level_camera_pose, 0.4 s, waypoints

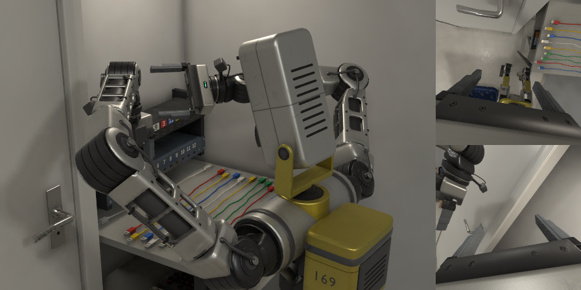R -135 414 1390, -95 -4 -30, -18 -72 67, 110. L -186 534 1194, 0 100 0, 62 0 78, 110. Base. Camera 832, 0 37 93, 100 0 0
R466603598405496470482428567110 L453634549500600500562500578110 B500500500

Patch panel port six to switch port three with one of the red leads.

R466601610401489495500458591110
